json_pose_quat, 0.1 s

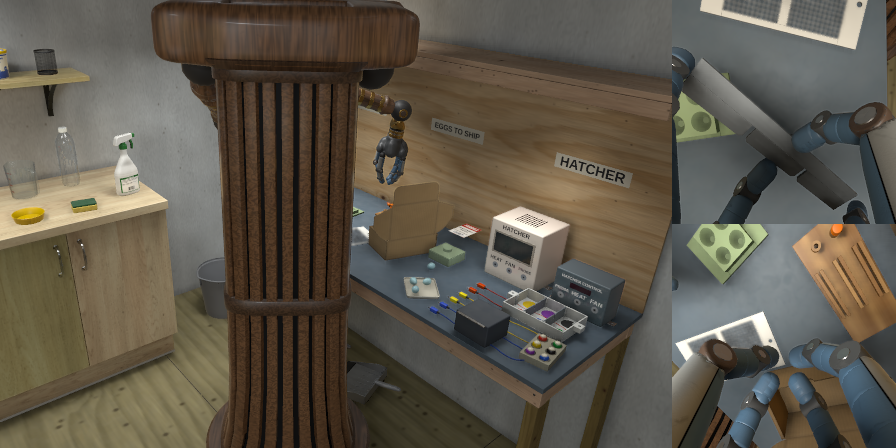R 558 -384 1063, 4 13 -99, -71 -69 -12, 22, tips 0 -21 179, 21 0 179, 0 21 179, -20 0 179. L 662 -99 966, -29 -12 -95, -94 22 26, 27, tips 0 23 163, 116 0 177, 0 -23 163, -123 0 175. Base. Camera -1605 -21 1858, 91 -7 -42, -6 -100 3
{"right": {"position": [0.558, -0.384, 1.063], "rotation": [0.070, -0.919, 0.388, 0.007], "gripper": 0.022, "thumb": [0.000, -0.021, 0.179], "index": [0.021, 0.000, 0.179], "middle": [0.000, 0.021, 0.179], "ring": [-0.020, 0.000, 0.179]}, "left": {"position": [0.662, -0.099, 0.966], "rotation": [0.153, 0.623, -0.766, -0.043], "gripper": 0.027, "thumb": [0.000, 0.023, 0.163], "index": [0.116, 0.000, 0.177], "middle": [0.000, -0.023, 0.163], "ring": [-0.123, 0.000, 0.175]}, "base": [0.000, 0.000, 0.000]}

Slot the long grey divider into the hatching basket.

{"right": {"position": [0.565, -0.367, 1.069], "rotation": [0.109, -0.899, 0.423, 0.012], "ring": [-0.021, 0.000, 0.179]}, "left": {"position": [0.646, -0.115, 0.968], "rotation": [0.207, 0.676, -0.705, -0.060], "gripper": 0.013, "thumb": [0.000, 0.018, 0.159], "middle": [0.000, -0.016, 0.158], "ring": [-0.130, 0.000, 0.170]}}
